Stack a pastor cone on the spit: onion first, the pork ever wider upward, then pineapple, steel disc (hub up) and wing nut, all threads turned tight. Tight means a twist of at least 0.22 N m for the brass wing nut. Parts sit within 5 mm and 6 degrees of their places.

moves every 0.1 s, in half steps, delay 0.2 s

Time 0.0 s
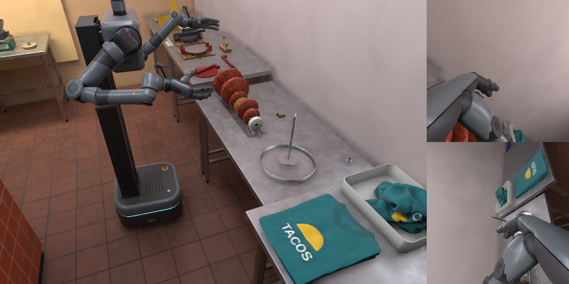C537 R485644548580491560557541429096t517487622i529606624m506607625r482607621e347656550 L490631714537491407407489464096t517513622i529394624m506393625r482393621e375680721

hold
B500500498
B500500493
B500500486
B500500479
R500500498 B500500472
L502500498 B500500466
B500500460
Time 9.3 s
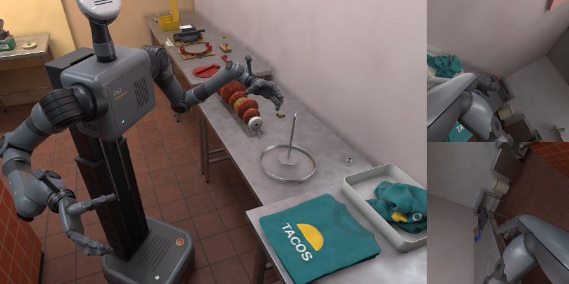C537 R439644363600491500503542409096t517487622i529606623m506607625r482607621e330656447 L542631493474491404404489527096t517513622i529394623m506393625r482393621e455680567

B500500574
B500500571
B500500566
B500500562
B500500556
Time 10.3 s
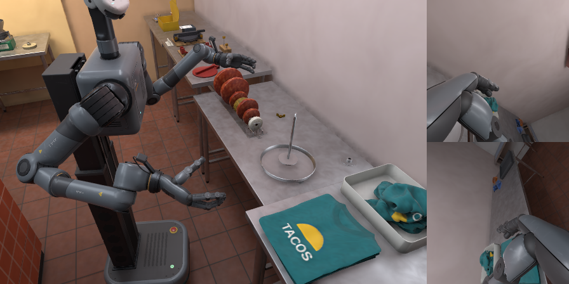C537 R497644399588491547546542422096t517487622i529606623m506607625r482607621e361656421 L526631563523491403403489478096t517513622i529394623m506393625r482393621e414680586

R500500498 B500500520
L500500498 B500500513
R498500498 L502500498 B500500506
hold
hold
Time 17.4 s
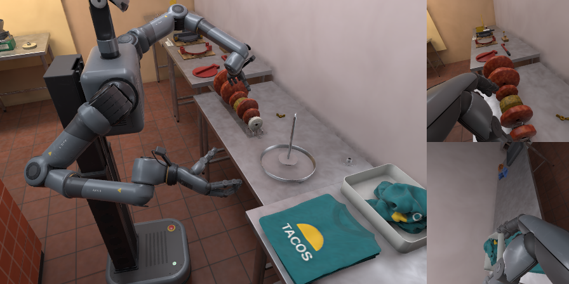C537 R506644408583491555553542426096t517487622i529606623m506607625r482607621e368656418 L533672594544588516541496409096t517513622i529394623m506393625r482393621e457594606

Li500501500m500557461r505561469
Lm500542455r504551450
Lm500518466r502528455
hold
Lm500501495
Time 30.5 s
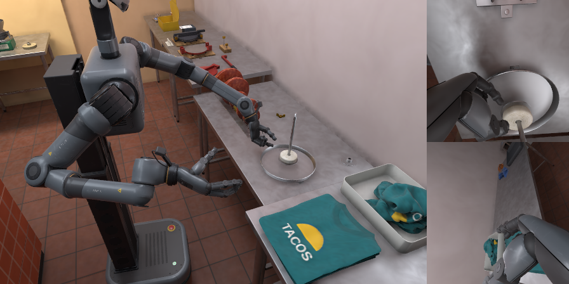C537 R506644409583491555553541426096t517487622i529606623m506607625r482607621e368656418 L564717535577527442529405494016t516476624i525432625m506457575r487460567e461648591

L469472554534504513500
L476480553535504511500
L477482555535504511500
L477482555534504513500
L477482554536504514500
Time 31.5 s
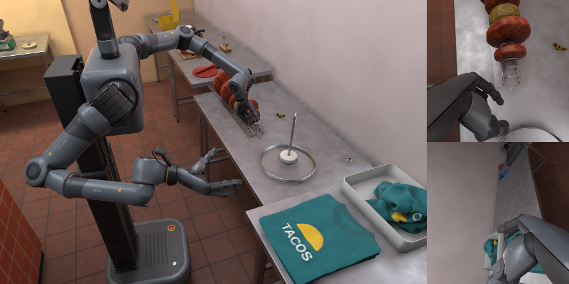C537 R506644408583491555553542426096t517487622i529606623m506607625r482607621e368656418 L546705565564570468543433440016t516476624i525432625m506457575r487460567e461617605

L478484552534502513500
L477486551535502511500
L477486551535504511500
L478486552535504511500
L478486552535502511500
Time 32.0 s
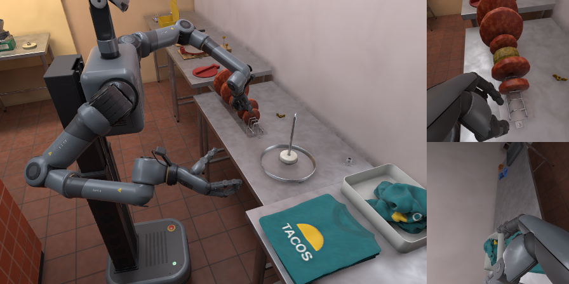C537 R506644408583491555553542426096t517487622i529606623m506607625r482607621e368656418 L540702581555583492547461420016t516476624i525432625m506457575r487460567e462610604

L477490549535502511500
L488504546529502510500
L501520538521502506500
L510532525513502505500
L514532512
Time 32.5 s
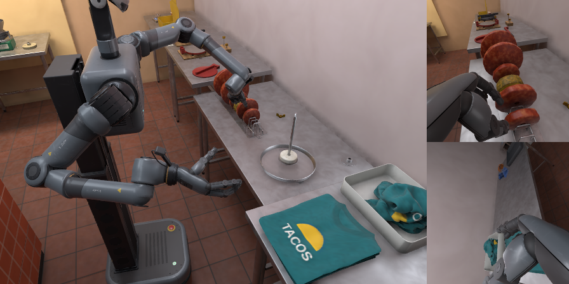C537 R505644408583491555553542426096t517487622i529606623m506607625r482607621e368656418 L535701595547587516547491412016t516476624i525432625m506457575r487460567e464607602

L510518503
L503506499
hold
hold
L509516504
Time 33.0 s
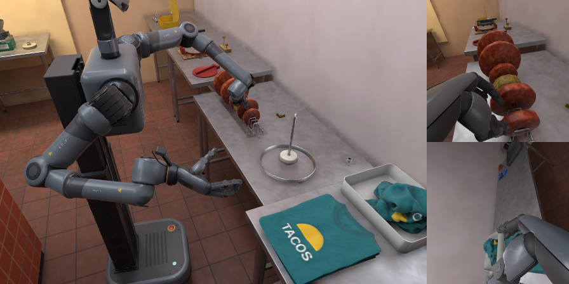C537 R506644408583491555553542426096t517487622i529606623m506607625r482607621e368656418 L537706598546587519546495411016t516476624i525432625m506457575r487460567e467612599

L517532506
L521540506
L521540506
L515534505
L512526504
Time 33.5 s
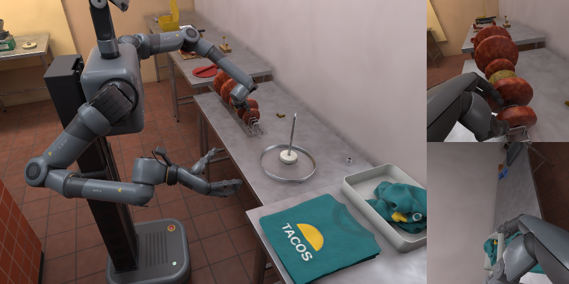C537 R506644408583491555553542426096t517487622i529606623m506607625r482607621e368656418 L541713599546587519546495411016t516476624i525432625m506457575r487460567e468616597

L511520505
L509518504
L507510504
L502504501
L499500502
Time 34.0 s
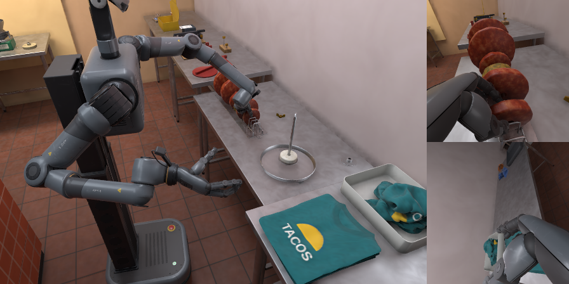C537 R506644408583491555553542426096t517487622i529606623m506607625r482607621e368656418 L544719600546587519546495411015t516476624i525432625m506457575r487460567e470623593

hold
Lt501497500i500504500
Lt500495500i499506500
hold
L501500498t500496500i499506500
Lt500501500i500503500
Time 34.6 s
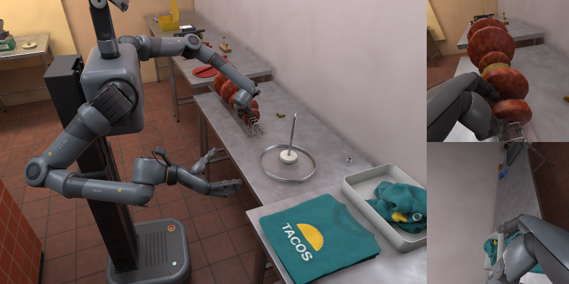C537 R506644408583491555553542426096t517487622i529606623m506607625r482607621e368656418 L544719600546587519546495411010t517473624i525436625m506457575r487460567e470623592

Lt501494498i500508497m500500499r500500499
Lt501487496i499514494m500500497r500500497
Lt502482494i499518492
L498496499m500500497r500500497
L496476498i499516494m500500497r500500497
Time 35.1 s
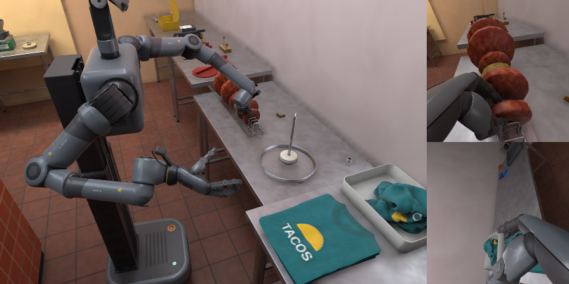C537 R506644409583491555553542426096t517487622i529606623m506607625r482607621e368656418 L544719600546587519546495411007t516471623i525440624m506457573r487460565e470623592

L496454498m500500497r500500497
L496440498t503484496m500500497r500500497
L495432497
L493416496m500500497r500500497
L493402496
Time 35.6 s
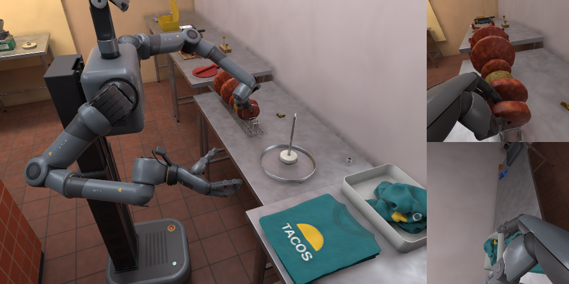C537 R506644409583491555553542426096t517487622i529606623m506607625r482607621e368656418 L543710600546587518546494411005t515470623i525440625m506457569r487460561e469617595

L491398496498498499500
L493396492495498497500t505484495i499517493m500500497r500499498
L502406479485500495500
L511424465475500492500
R500500500 L517448457468498488500m500499499r500498499
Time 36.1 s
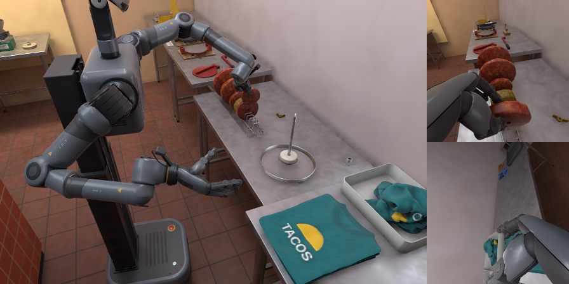C537 R506644408583491555553542426096t517487622i529606623m506607625r482607621e368656418 L541683598548587516546491412005t515470623i525440624m506456565r487459557e463602602

R500500500 L522470455466498487500e486488511
L522480455464500486500
L522478455464500486500
L521480454464498486500
L521478454464498486500
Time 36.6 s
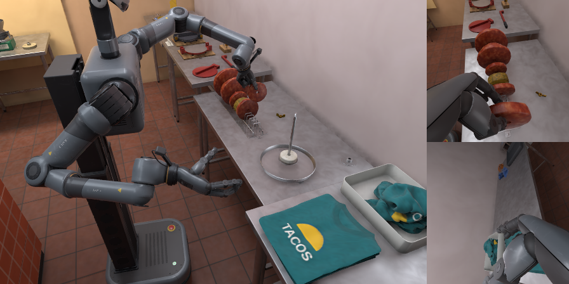C537 R506644408583491555553542426096t517487622i529606623m506607625r482607621e368656418 L547672585557582490544460420005t515470623i525440625m506456563r486457556e458597606

L518480455464500486500
L521480454464500486500
L521480454464498486500
L521480454464498486500t506484495
L521480454464500486500
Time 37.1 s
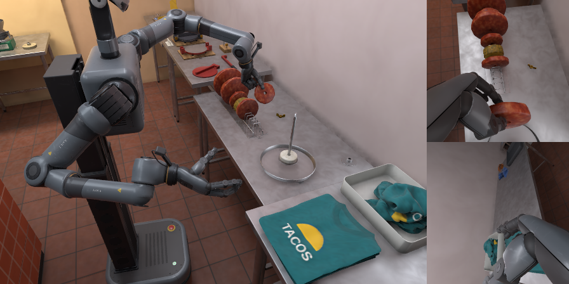C537 R506644409583491555553542426096t517487622i529606623m506607625r482607621e368656418 L553666571566567466539431439005t515470623i525440625m506456563r486457556e455599609

L521480454465500485500
L520480452465498485500
L520482452464498486500
L520482452464500486500
L522482453464500486500
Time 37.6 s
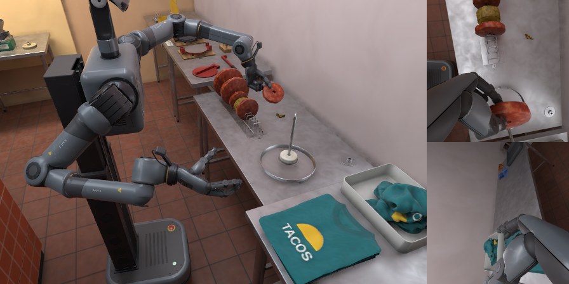C537 R506644409583491555553542426096t517487622i529606623m506607625r482607621e368656418 L559660558574543449529410466006t516470623i525439625m506456563r486457556e454605611

L523484451464500486500
L524488447464500486500
L529498438467498486500
L535508430471498487500
L540518426476500490500
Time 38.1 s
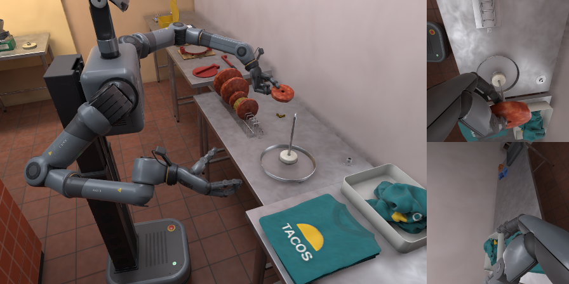C537 R506644409583491555553542426096t517487622i529606623m506607625r482607621e368656418 L566655544578515439518402498006t516470623i525439625m506456563r486457556e455614611

L540524430479500492500
L531522444486500493500
L520516461489498495500
L509506482
hold
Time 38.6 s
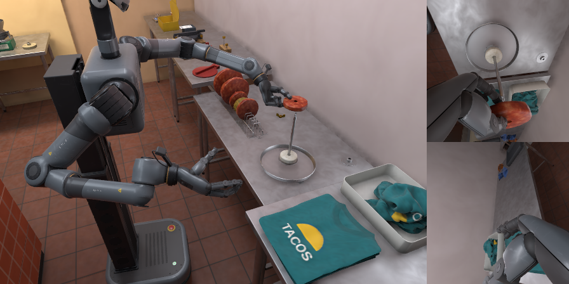C537 R506644408583491555553542426096t517487622i529606623m506607625r482607621e368656418 L576660526579498439510402517006t516470623i525439625m506456563r486457556e463627601

hold
L498500499
hold
R500500500
L500500496
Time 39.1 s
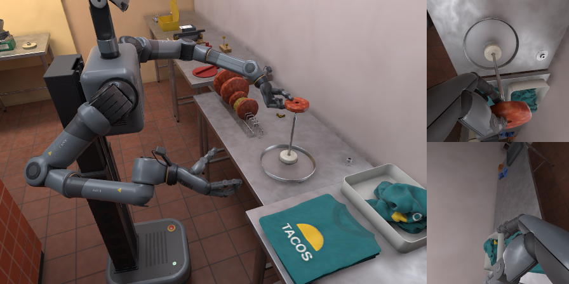C537 R506644409583491555553542426096t517487622i529606623m506607625r482607621e368656418 L577660525579496439510402519006t516470623i525439625m506456563r486457556e464629599

hold
hold
L500498500
R498500499
hold
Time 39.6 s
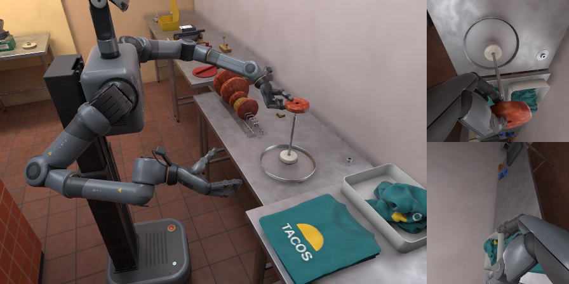C537 R506644409583491555553542426096t517487622i529606623m506607625r482607621e368656418 L577660524579496439510402519006t516470623i525439625m506456563r486457556e465629598

L498506499
L499516497499502502500
L499526497
L499530497499500502500
L499530497
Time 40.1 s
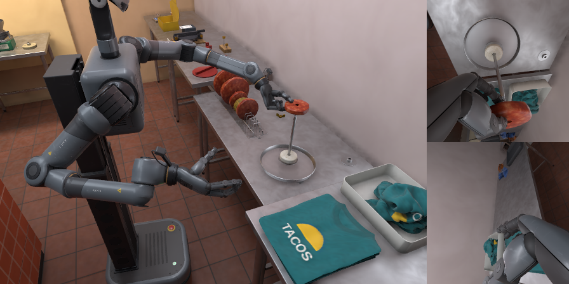C537 R505644408583491555553542426096t517487622i529606623m506607625r482607621e368656418 L577663524579497439511402519006t516470623i525439625m506456563r486457556e465630598

L498530499
L499530502
L500530500t506484495
L498538499
L498550499
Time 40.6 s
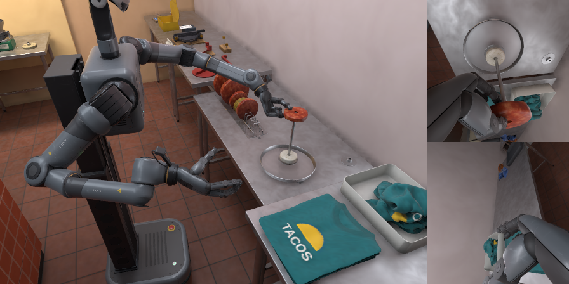C537 R506644408583491555553542426096t517487622i529606624m506607625r482607621e368656418 L577671524579497439511402519006t516470623i525439625m506456563r486457556e464635596

L500564500
L499576502
L497582501
L498584499
L498582499
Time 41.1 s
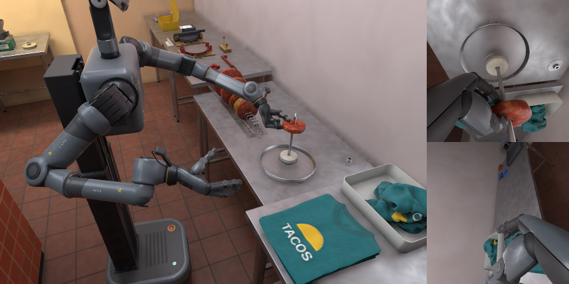C537 R506644408583491555553542426096t517487622i529606623m506607625r482607621e368656418 L577688524579497438511403519006t518470623i525439625m506456563r486457556e463645591

L498580499
L497574501
L497560501
L500546500
L500532500
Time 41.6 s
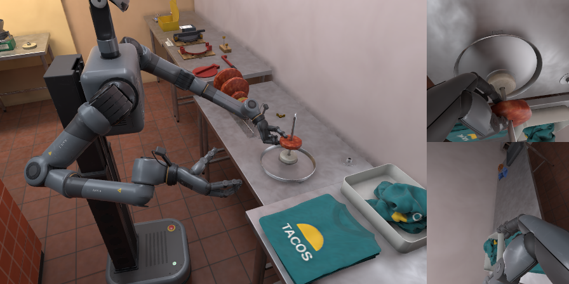C537 R506644408583491555553542426096t517487622i529606623m506607625r482607621e368656418 L577710524579497438511403519006t518470623i525439625m506456563r486457556e461658580

L500518500
Lt503484495
L498500499
hold
hold
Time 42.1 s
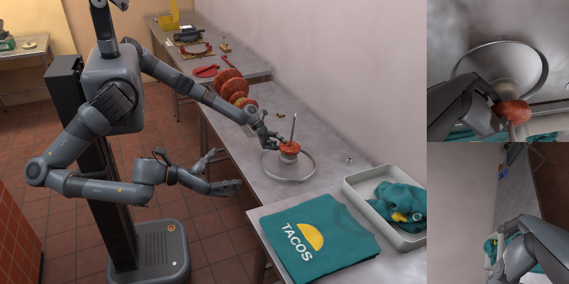C537 R506644408583491555553542426096t517487622i529606623m506607625r482607621e368656418 L577716524579497439511402519006t517470623i525439625m506456563r486457556e461661573

hold
hold
L499498502
hold
hold
hold
